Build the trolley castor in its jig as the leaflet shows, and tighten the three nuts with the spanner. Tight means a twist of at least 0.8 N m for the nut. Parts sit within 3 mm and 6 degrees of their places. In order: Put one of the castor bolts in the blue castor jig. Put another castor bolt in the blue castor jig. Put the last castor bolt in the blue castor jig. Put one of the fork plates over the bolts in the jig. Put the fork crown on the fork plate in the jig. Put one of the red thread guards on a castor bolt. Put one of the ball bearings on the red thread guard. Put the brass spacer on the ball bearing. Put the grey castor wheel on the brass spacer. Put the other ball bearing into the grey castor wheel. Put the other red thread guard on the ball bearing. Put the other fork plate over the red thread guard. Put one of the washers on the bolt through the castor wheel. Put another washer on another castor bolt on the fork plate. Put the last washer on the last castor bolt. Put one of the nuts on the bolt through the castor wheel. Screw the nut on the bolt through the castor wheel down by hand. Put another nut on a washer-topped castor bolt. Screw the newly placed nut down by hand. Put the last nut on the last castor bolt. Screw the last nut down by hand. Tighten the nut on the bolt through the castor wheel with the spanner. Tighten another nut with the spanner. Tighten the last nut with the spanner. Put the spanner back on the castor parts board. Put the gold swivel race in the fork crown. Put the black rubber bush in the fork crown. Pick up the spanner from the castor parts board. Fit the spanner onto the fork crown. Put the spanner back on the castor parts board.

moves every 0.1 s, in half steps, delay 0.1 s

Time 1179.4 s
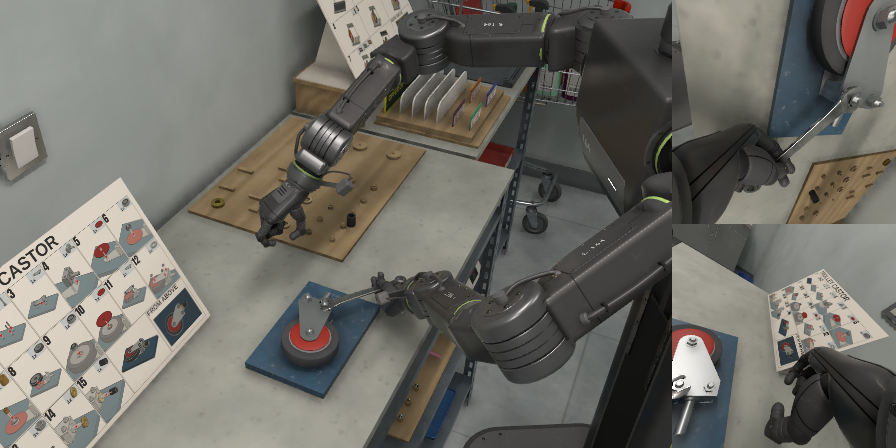C537 R475699497500600500412500452015t514520591i514559591m505536562r491534556l482533550e542634564 L518718494456500590500400500000t512453601i518458604m504466600r492464547l482465543e555652397

Li496511494m499505497
L503500492500502500500
L505500485500508500500t503480488i494511495
L508500479500512500500i494511495
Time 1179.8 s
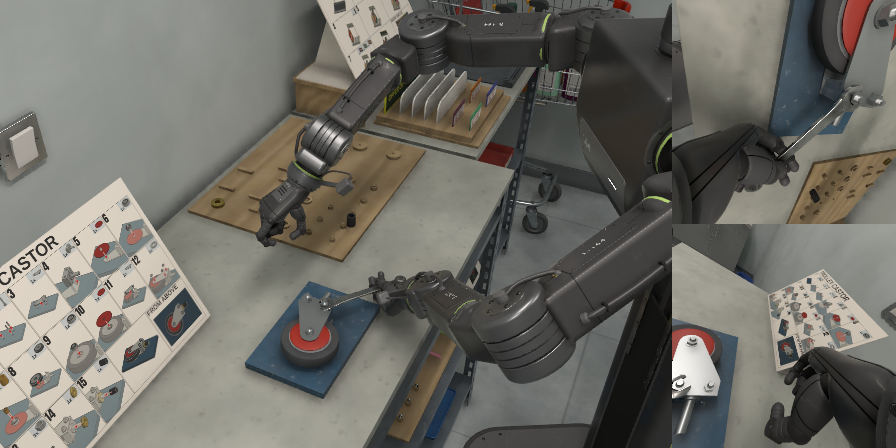C537 R475699497500600500412500452015t514520591i514559591m505536562r491534556l482533550e542634564 L518718494457500590500400500000t514453601i522460603m505466601r492464547l482465543e555652397

L507500481500512500500i494511494
hold
Lt504479487i496511494
hold
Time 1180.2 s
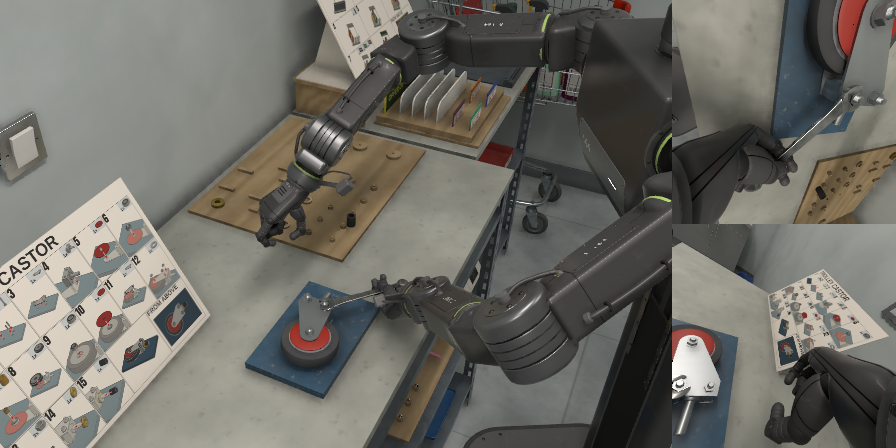C537 R475699497500600500412500452015t514520591i514559591m505536562r491534556l482533550e542634564 L519718493463500593500400500000t514453601i521459603m505466601r492464547l482465543e555651396

Lt504479487i495511494
Li494511494
hold
Li496511495
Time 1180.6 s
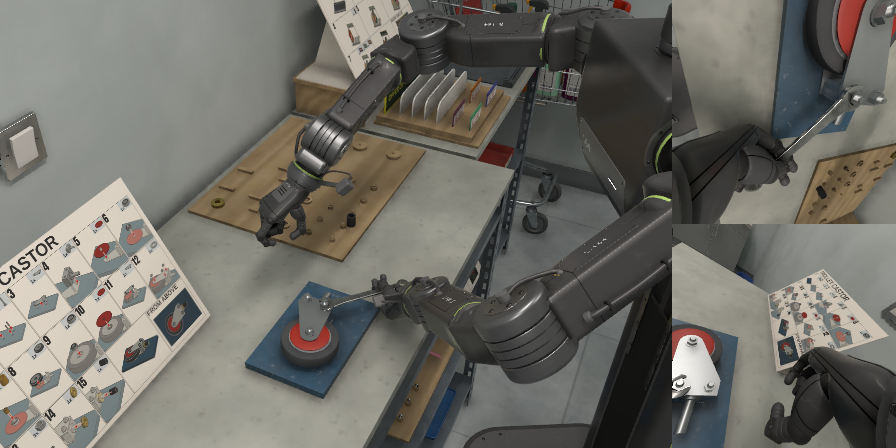C537 R475699497500600500412500452015t514520591i514559591m505536562r491534556l482533550e542634564 L519718492463500593500400500000t513453601i520459603m505466601r492464547l482465543e555651396

Li497510495
L503500492i496511495
L505498485500506500500t504479487i494512494
L507498478500512500500i496511494m499506496
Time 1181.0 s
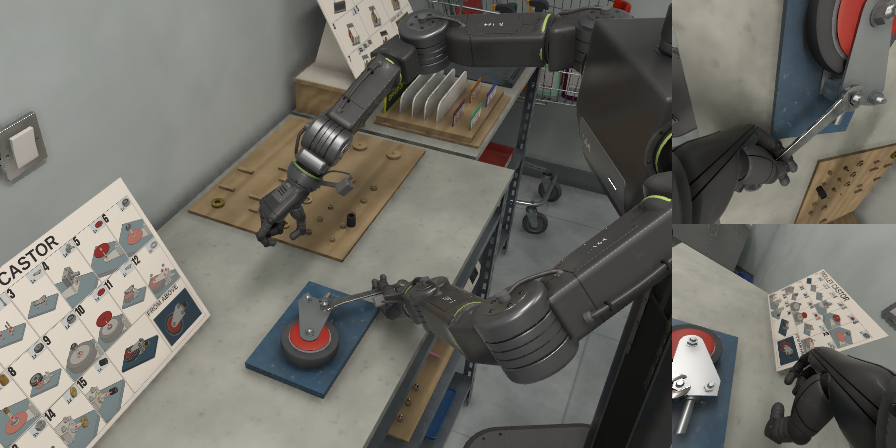C537 R475699497500600500412500452015t514520591i514559591m505536562r491534556l482533550e542634564 L519718492463500593500400500000t512453601i518458604m504466600r492464547l482465543e555651396

L508498479500512500500t507478486i500508496m499504498
Li498509496
Li496511495m499506496
Lt506479486i497511495m499505497
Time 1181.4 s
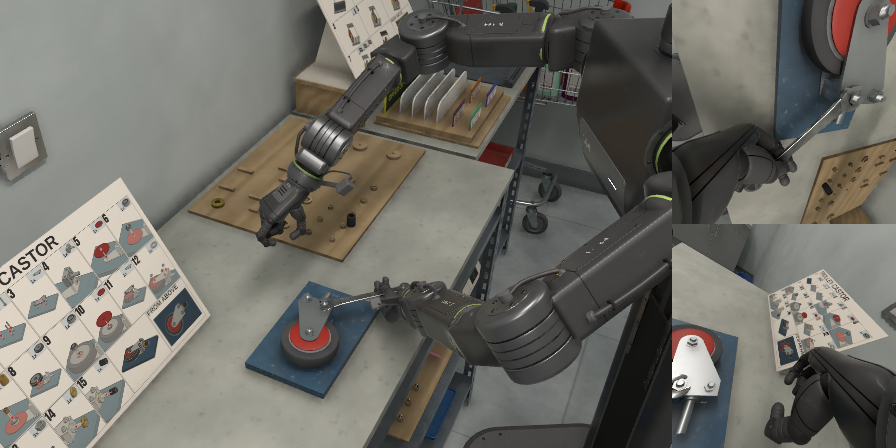C537 R475699497500600500412500452015t514520591i514559591m505536562r491534556l482533550e542634564 L520718491469500595500400500000t513452601i519458604m505466601r492464547l482465543e555649394

L503500492i498510495
hold
Li497511495
Li497510495
Li497511495
L505500490499500499500
L505500485499506499500t506478486
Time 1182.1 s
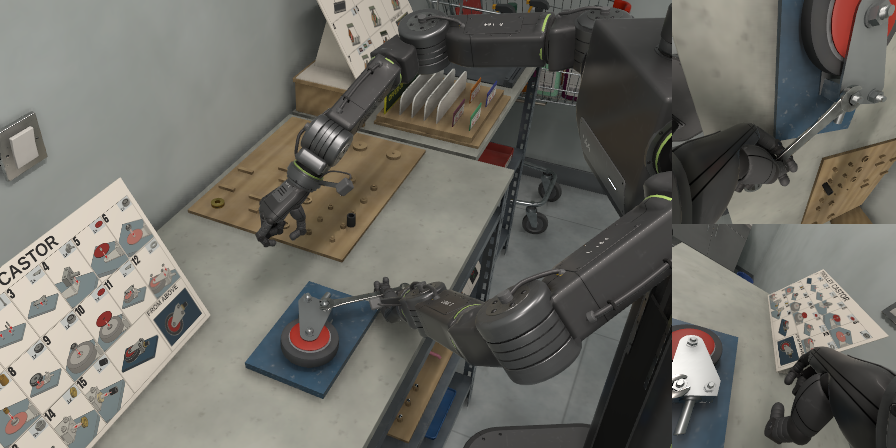C537 R475699497500600500412500452015t514520591i514559591m505536562r491534556l482533550e542634564 L520718491470500595500400500000t514452601i522459604m505466601r492464547l482465543e555649394

L504498478500512500500i493512493
L504498478500512500500i493513493
Li494512494
Li496511495m499506496
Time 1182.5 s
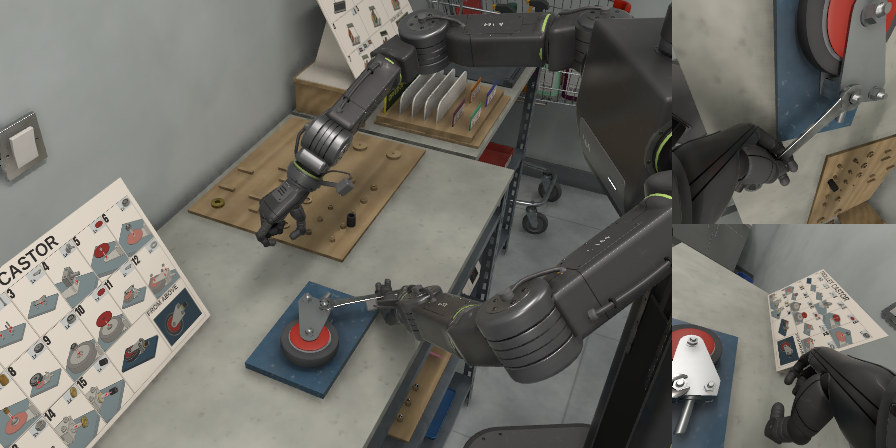C537 R475699497500600500412500452015t514520591i514559591m505536562r491534556l482533550e542634564 L520718489476500597500400500000t514452601i520458604m505465601r492464547l482465543e555648394

L504500489i496511495
Li498510496
Li501507497m500504498
hold
Li500509496
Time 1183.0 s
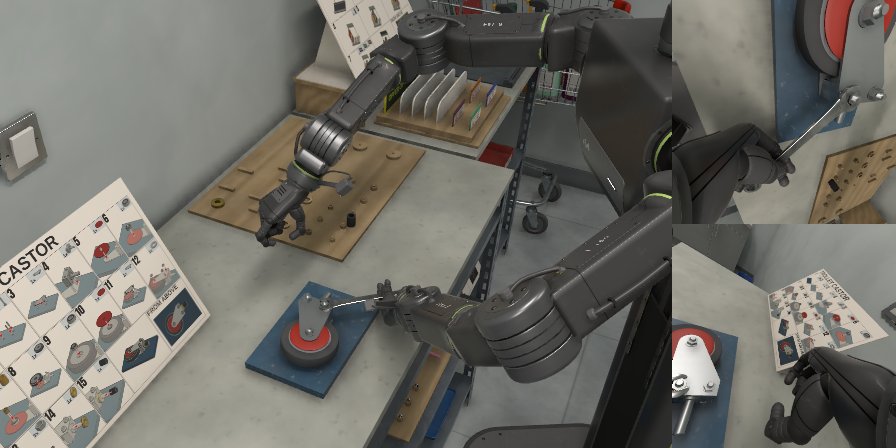C537 R475699497500600500412500452015t514520591i514559591m505536562r491534556l482533550e542634564 L520718489476500597500400500000t512452601i518457604m504466600r492464547l482465543e555648393

Lm500506497
Li498510495
L505500482500506500500i497511495m499507496
L507500475500512500500m499507495
L504500475500512500500i496511495
L503500479t505478485i493512493
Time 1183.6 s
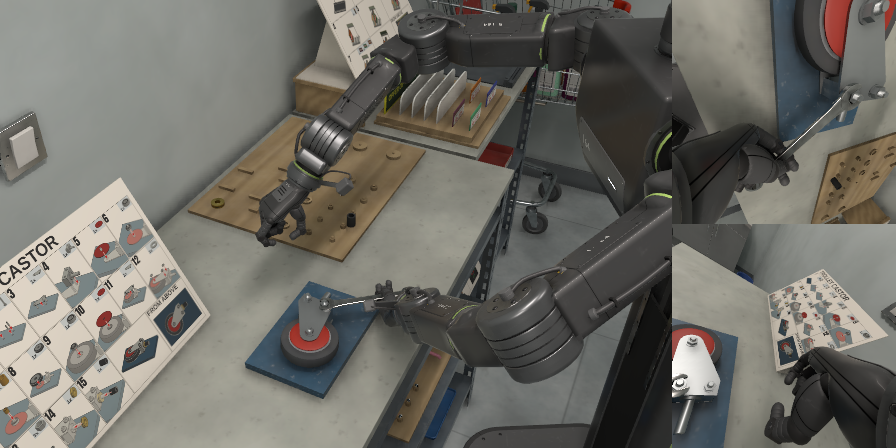C537 R475699497500600500412500452015t514520591i514559591m505536562r491534556l482533550e542634564 L521718488480500598500400500000t515452601i523458604m505465601r492464547l482465543e555647393

hold
hold
hold
L503500479497504500500i494511495m499508495
L504500475497508500500
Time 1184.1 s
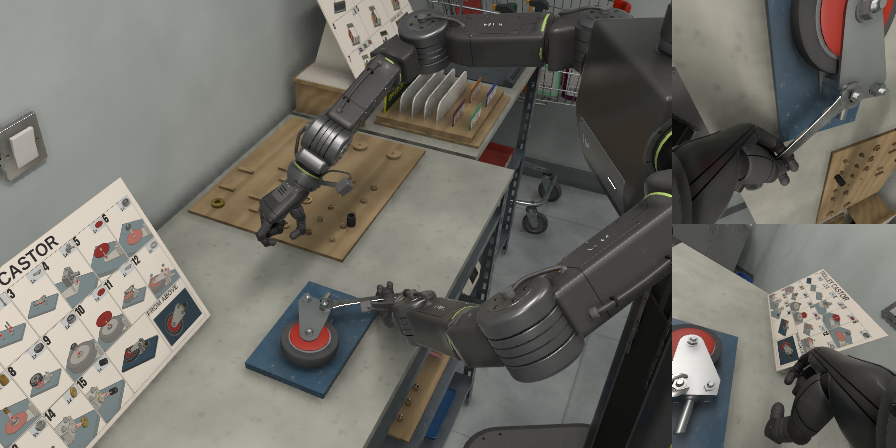C537 R475699497500600500412500452015t514520591i514559591m505536562r491534556l482533550e542634564 L521718488483499599500400499000t515451601i522459603m505465601r492464547l482465543e556647393

L504500475
hold
Li493512494m499509494
hold
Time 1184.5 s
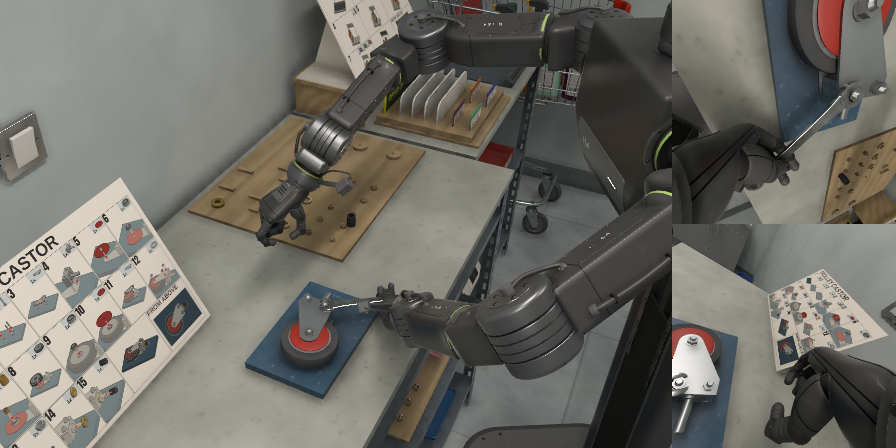C537 R475699497500600500412500452015t514520591i514559591m505536562r491534556l482533550e542634564 L522718487487500599499400500000t515452601i523458604m504465601r492464547l482465543e555646393

hold
hold
L501500492500492500500i495512494m499509493
L499500499500484500500
L498500504500480500500i497511495
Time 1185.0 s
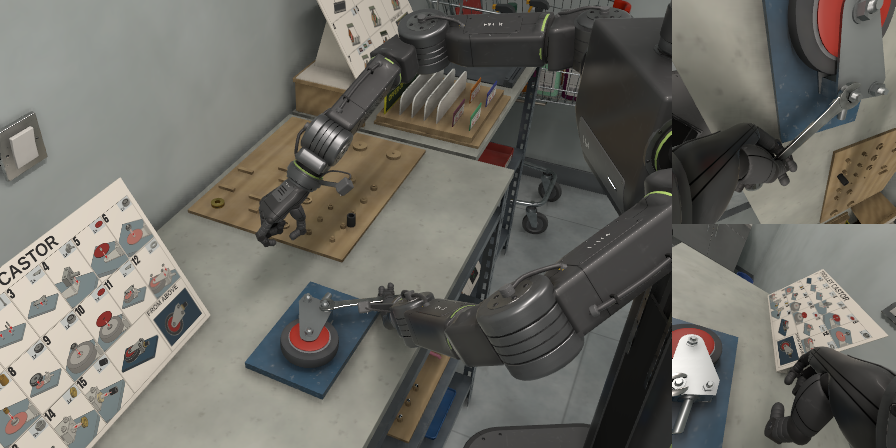C537 R475699497500600500412500452015t514520591i514559591m505536562r491534556l482533550e542634564 L521718487485500599500400500000t512451601i518457604m504466601r492464547l482465543e555646393

L499500508500478500500i500508497
L498500513500476500500i498508496
L496500514500478500500i496511494
L498502510500484500500i497510495
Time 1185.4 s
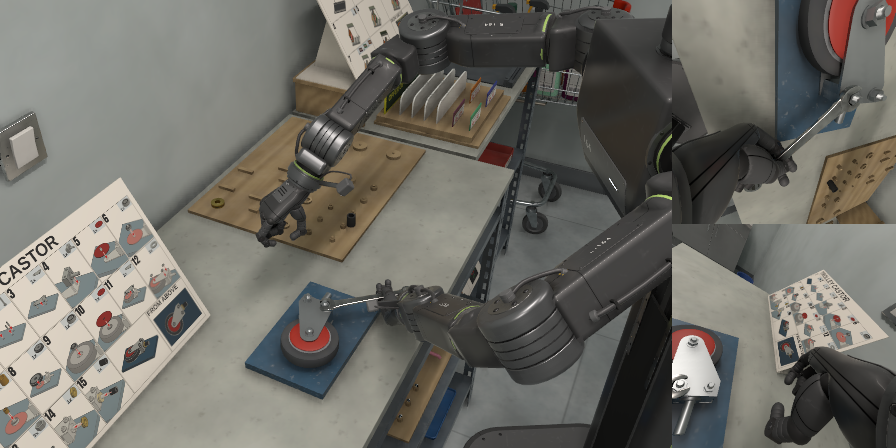C537 R476699497500600500412500452015t514520591i514559591m505536562r491534556l482533550e542634564 L520718489473500596500400500000t512452601i519457604m504466600r492464547l482465543e555648393

Lt509478485i499508497
Li500507497m500504498
Li499508496
Li498509496m499505497
Lm499506496
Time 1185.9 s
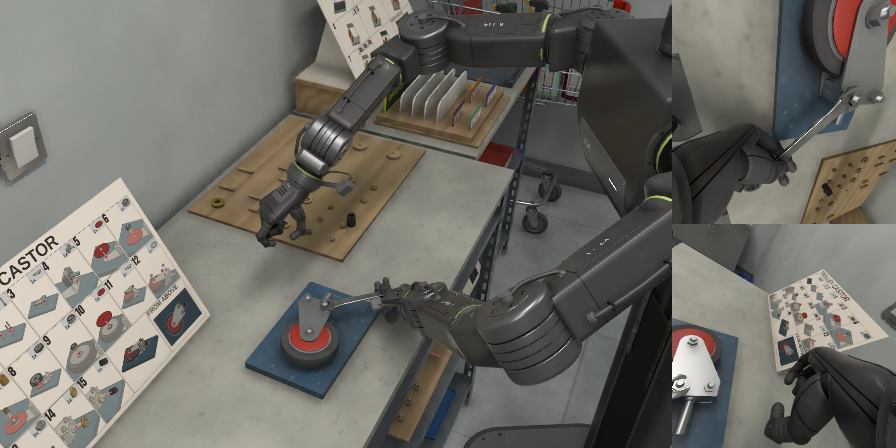C537 R475699497500600500412500452015t514520591i514559591m505536562r491534556l482533550e542634564 L520718491469500595501400500000t513452601i519458604m504466600r491464547l482465543e555649394

hold
Lm499505497
hold
hold
L501498499
hold
L503500500
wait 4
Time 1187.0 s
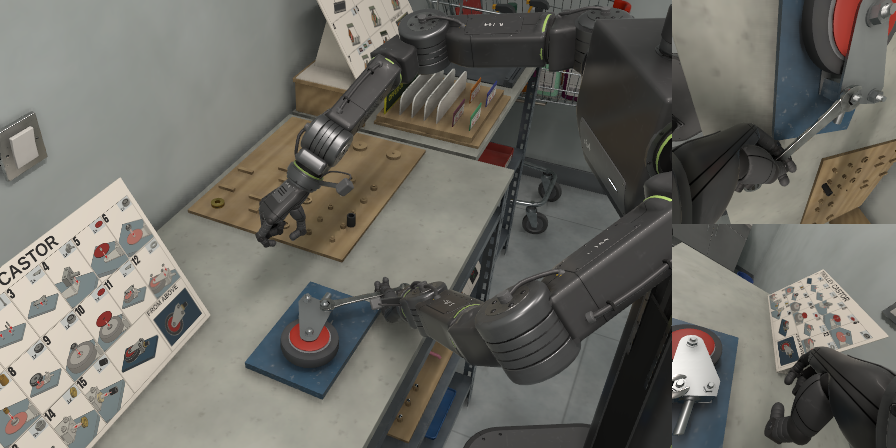C537 R475699497500600500412500452015t514520591i514559591m505536562r491534556l482533550e542634564 L520718491469500595500400500000t513452601i519457604m504466600r491464547l482465543e555649395

L506498498
L510498499
L513498499
L517498501
L518496500
L518494500
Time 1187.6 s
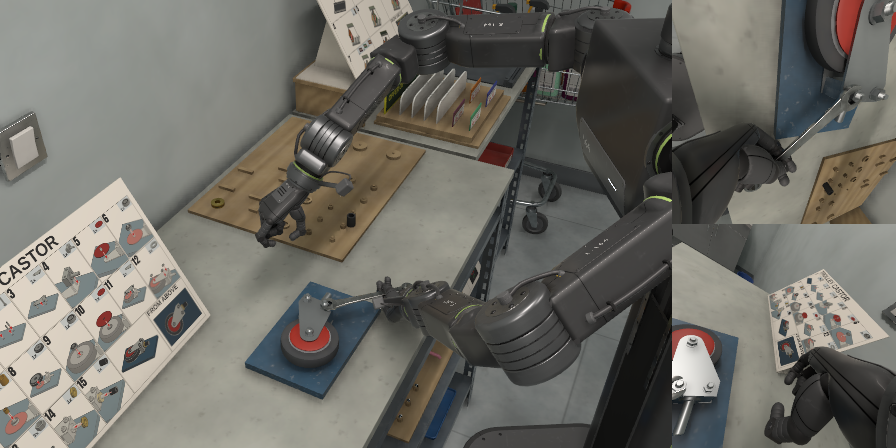C537 R475699497500600500412500452015t514520591i514559591m505536562r491534556l482533550e542634564 L521718491469500595500400500000t513452601i519457604m504466600r491464547l482465543e555649394

L518494500
L516494500t509478485
hold
Lt506480487i498511494
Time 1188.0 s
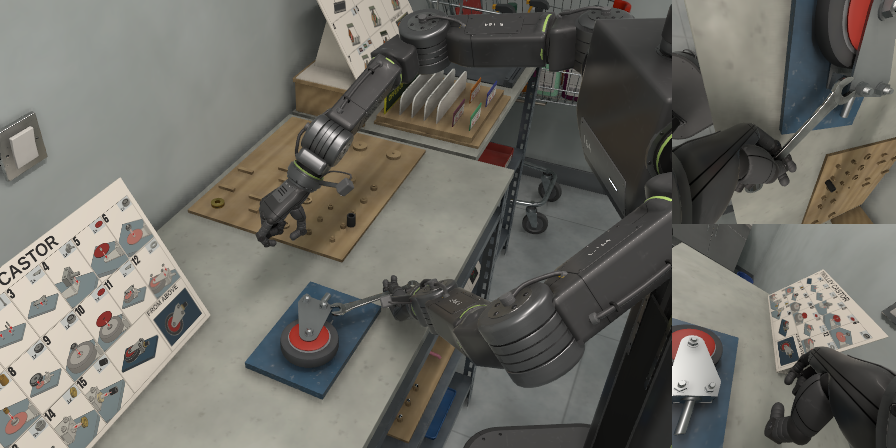C537 R476699497500600500412500452015t514520591i514559591m505536562r491534556l482533550e542634564 L524717491468500595500400500000t513451600i519457604m504466600r492464547l482465543e556649394

L503498500
Lt507480486
Li496510495
L504498499
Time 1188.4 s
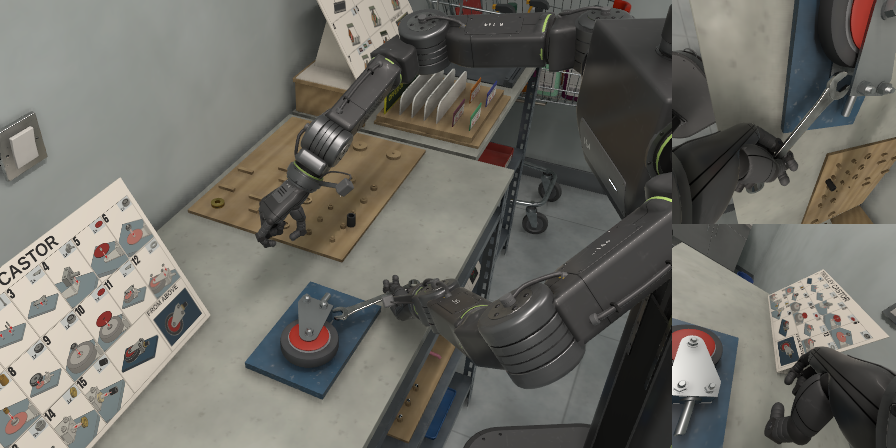C537 R475699497500600500412500452015t514520591i514559591m505536562r491534556l482533550e542634564 L524717491468500595500400500000t515449600i522458603m505465601r492464547l482465543e556649393

L513500499
L520500498499498501500i495511495m499505497
L516498497496498504500t506481487
L507494496494496508500m499506497
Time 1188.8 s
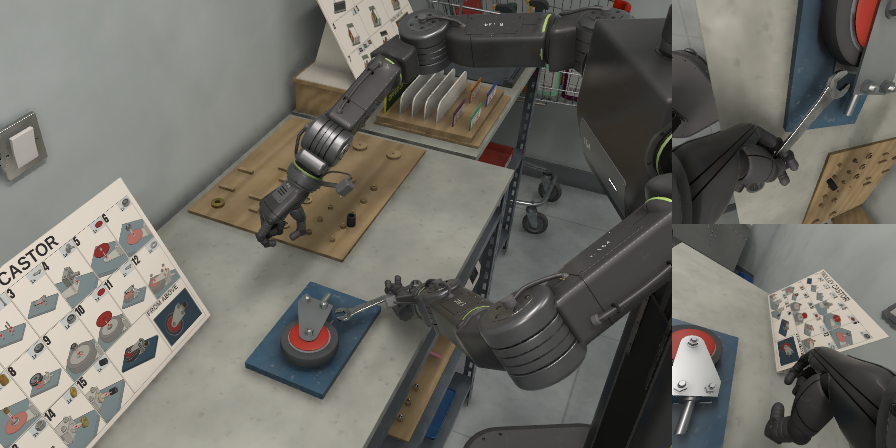C537 R475699497500600500412500452015t514520591i514559591m505536562r491534556l482533550e542634564 L526717491467500595500400500000t516449599i523458603m505465601r492464547l482465543e556649393

L498492494491494514500
L495492494489494515500t505482488m499506496
L495494494489494515500i493511495
L496494493491494514500m499507496
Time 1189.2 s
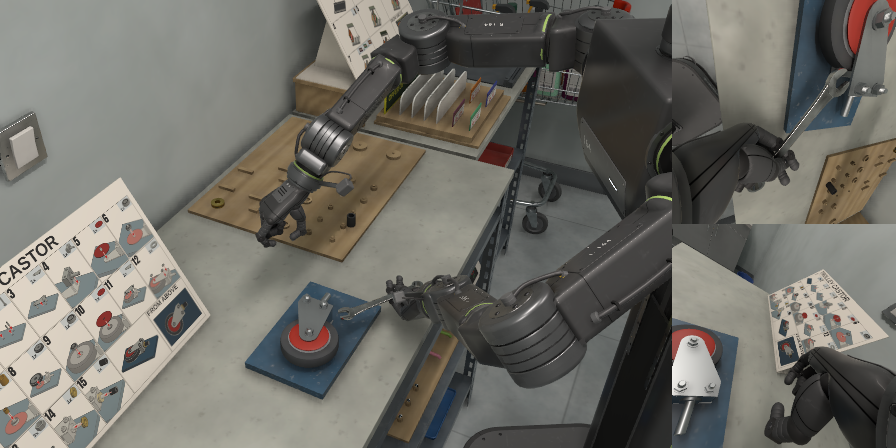C537 R475699497500600500412500452015t514520591i514559591m505536562r491534556l482533550e542634564 L526717490465502593506400505000t516448599i523458603m505465601r492464547l482465543e556648393

L494496490m499506496
L488498484i493512494
L482500476
L478500469
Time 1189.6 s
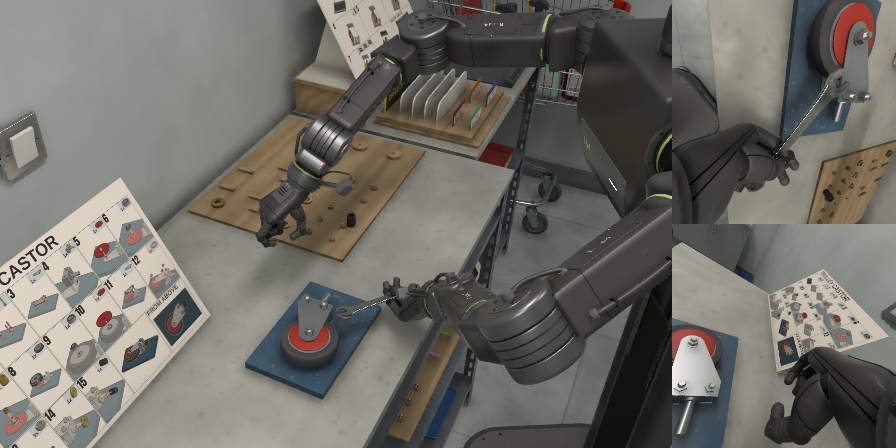C537 R475699497500600500412500452015t514520591i514559591m505536562r491534556l482533550e542634564 L524716488462504592512401509000t516448600i523458604m505465601r492464547l482465543e555647393

L477500465
L477500467
L479500470
L482498476
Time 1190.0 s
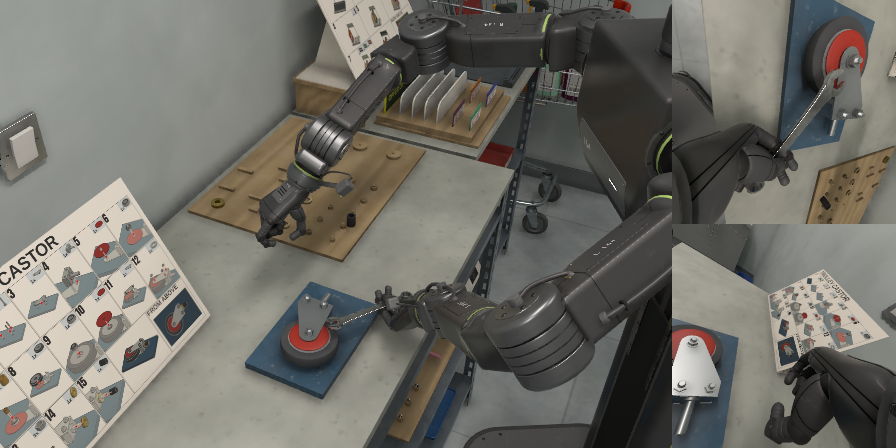C537 R475699496500600500412500452015t514520591i514559591m505536562r491534556l482533550e542634564 L520716482462504592512401509000t515448599i522457604m504466601r492464547l482465543e557646389

L490498485t506483488i495513493
L496498493499500501500
Lt504484490i496511496
Lt507484489i498511496
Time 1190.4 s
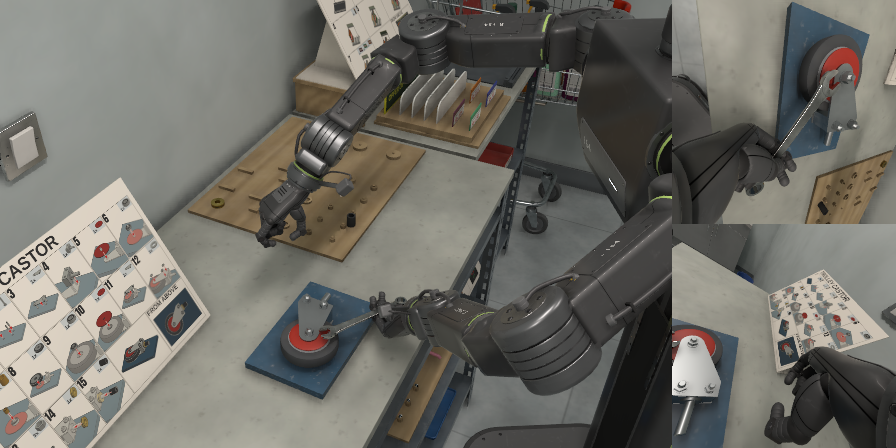C537 R475699496500600500412500452015t514520591i514559591m505536562r491534556l482533550e542634564 L517716479462504592512401509000t513448599i519457603m504466600r492464547l482465543e558645388

Lt502493496m500501500
Lt502495497i499508496
hold
Lt502494496m500502499
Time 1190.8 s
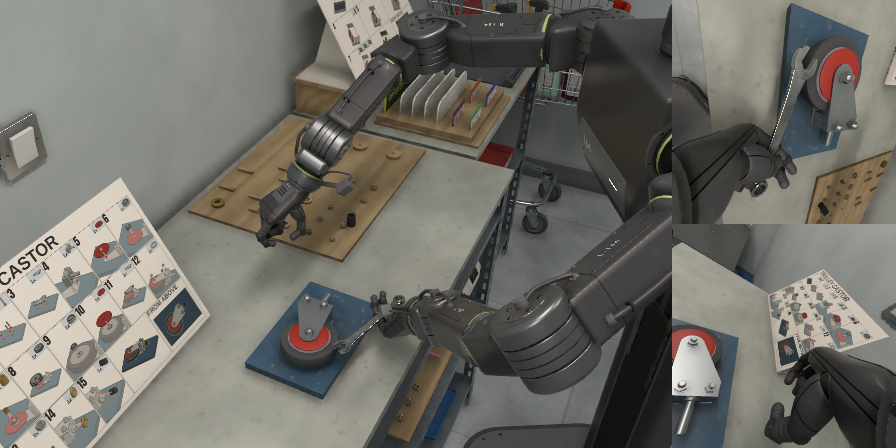C537 R475699497500600500412500452015t514520591i514559591m505536562r491534556l482533550e542634564 L517716479462504592512401510000t513442596i518461603m504469599r492464547l482464543e558645388

L501496501503506503500
L500494503504510507500t504493495
L498492504504516510500
L500492506506522513500
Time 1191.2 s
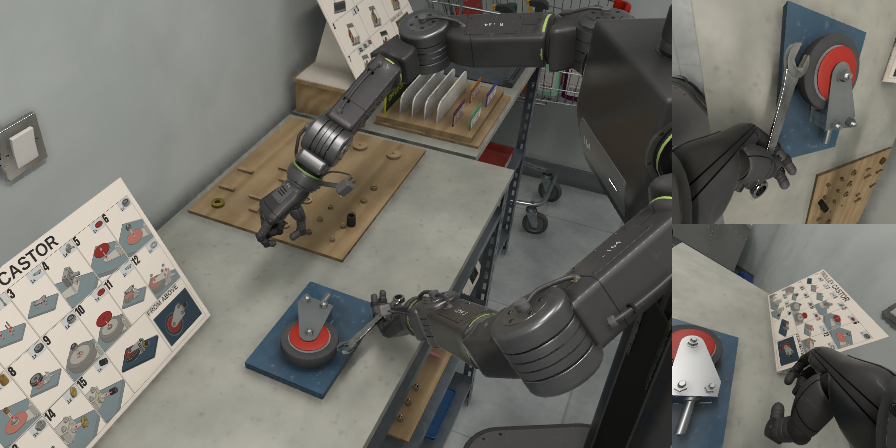C537 R475699497500600500412500452015t514520591i514559591m505536562r491534556l482533550e542634564 L517716479465503593514401508000t512442596i518461603m504469599r492464547l482464543e559646387

L498494504508526515500t504494496
L498496504508526515500
L498498504508526515500t505494496
L498500504508524515500t503493496
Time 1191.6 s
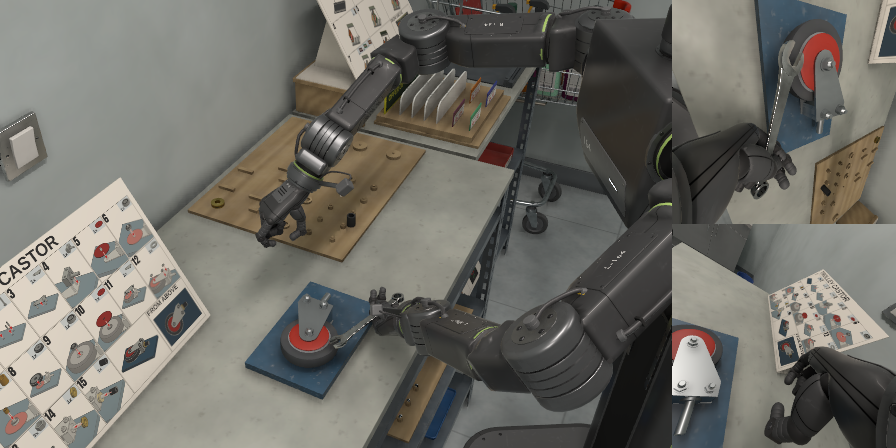C537 R475699497500600500412500452015t514520591i514559591m505536562r491534556l482533550e542634564 L517715481478496598523403501000t512442596i518461603m504470599r492464547l482464543e562650386

L500502503506522513500
L500502503505518512500
Lt504493495
L501500501
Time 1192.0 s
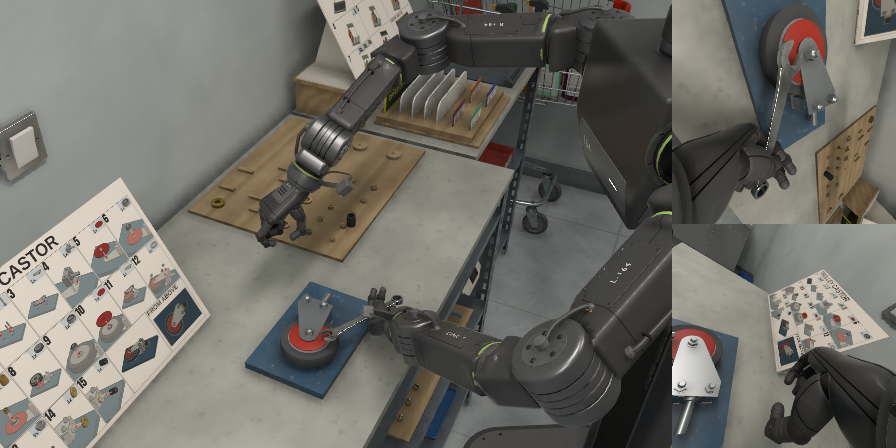C537 R475699496500600500412500452015t514520591i514559591m505536562r491534556l482533550e542634564 L517715481493491599530405494000t512442596i518461603m504470599r492464547l482464543e565656386

hold
hold
L501498501503502500500
L501496501507506502500
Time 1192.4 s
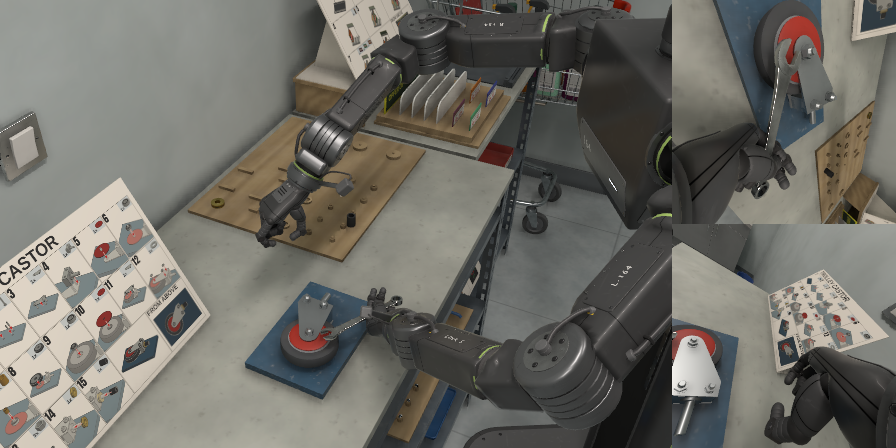C537 R475699496500600500412500452015t514520591i514559591m505536562r491534556l482533550e542634564 L517715481495491599531405493000t512442596i518461603m504470599r492464547l482464543e566657386

L501496501510510502500
L501494501513514502500
L501494501513514502500
L503494503513514502500
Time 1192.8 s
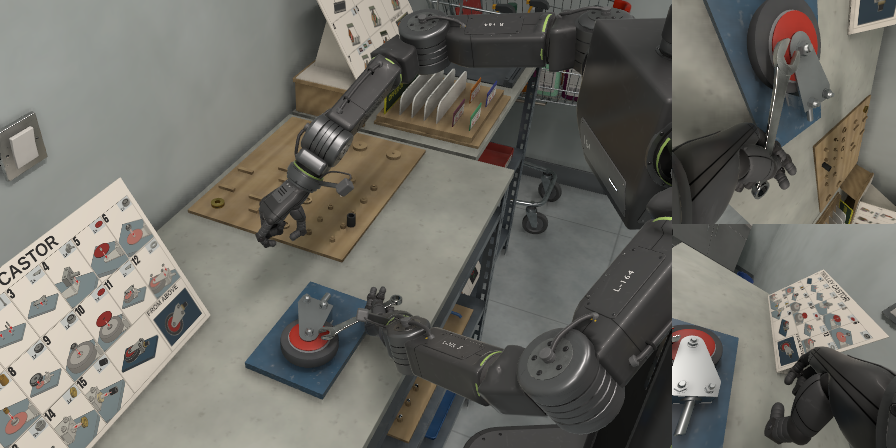C537 R475699496500600500412500452015t514520591i514559591m505536562r491534556l482533550e542634564 L517715482500485599531406486000t512442596i518461603m504470599r492464547l482464543e568661387

L501496501513512502500e500516516
L501496501510510502500
L501496501507506502500
hold
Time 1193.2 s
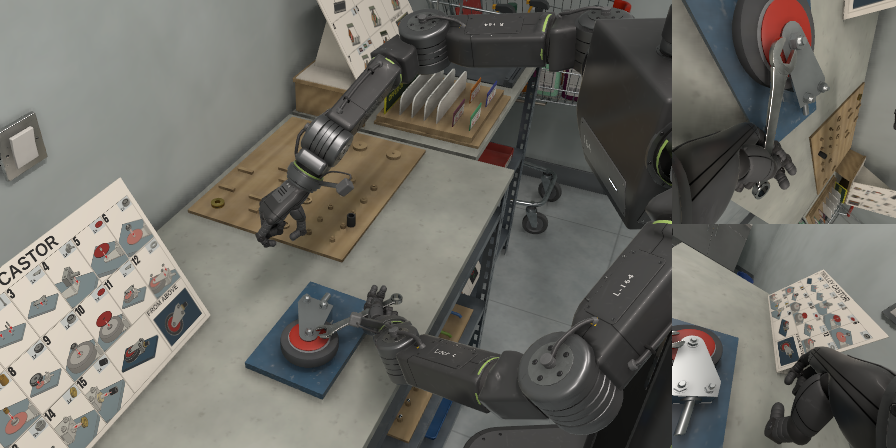C537 R475699497500600500412500452015t514520591i514559591m505536562r491534556l482533550e542634564 L517714482508478597531408477000t512442596i518461603m504470599r492464547l482464543e569664389

L503498500
Lt503496497
Lt502502501i500502500m500498501
Li500501500
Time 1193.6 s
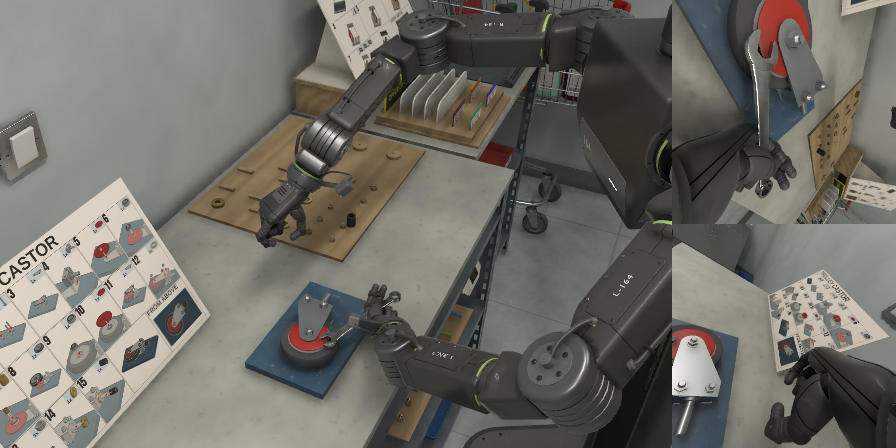C537 R475699496500600500412500452015t514520591i514559591m505536562r491534556l482533550e542634564 L517714482509477597531408475000t513438593i517465601m504471598r492464547l482464543e569664389

Lt503498499i499503498m500500499
Lt502500501i499503498m500499501
L504496502499504501500t502506505i500501500m500496503
L504494502499510501500t502509506i501499501m501494504
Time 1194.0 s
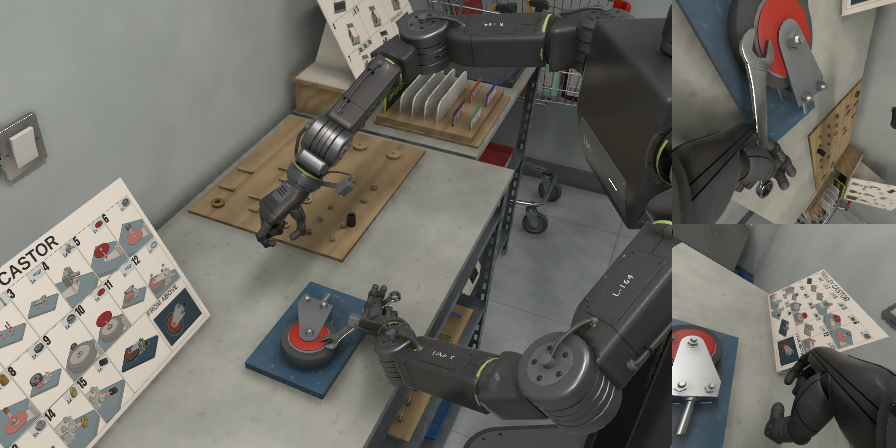C537 R475699497500600500412500452015t514520591i514559591m505536562r491534556l482533550e542634564 L517714482509477597531408475000t512439594i517463602m504470598r492464547l482464543e569664389

L505492503499516501500t502512507i501499501m501494504
L504490502499520501500t501513507i500499500m501494504
L505490503497520503500t500514507m501494504
L505492503497520503500t500515507r500500501l500501500
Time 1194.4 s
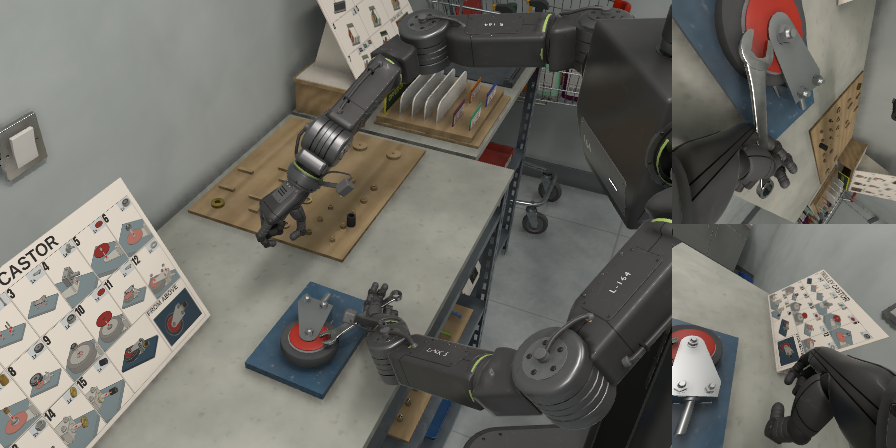C537 R475699496500600500412500452015t514520591i514559591m505536562r491534556l482533550e542634564 L518713482517477596529408473000t513441595i519459604m504468600r492464547l482464543e567663390

L504496504500518503500t500516506i501496501m501493503r500501502l500501502
L504498502500516503500t500513506i501497501m501494503r500501503
hold
L503498500499506501500r500500502l501501501
